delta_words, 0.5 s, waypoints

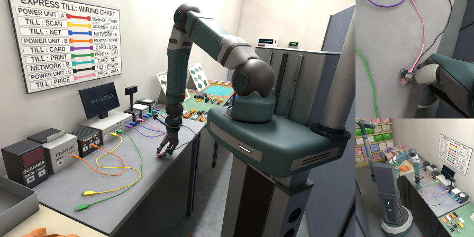R -40 530 884, -42 80 -42, 50 59 63, 0, tips 50 47 116, 20 40 117, 5 37 70. Base. Camera 1343, 2 36 93, 100 -5 0

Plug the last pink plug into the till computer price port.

R right 1 down 3 near 2 tipaway 0t496501501i500504502 B500500500
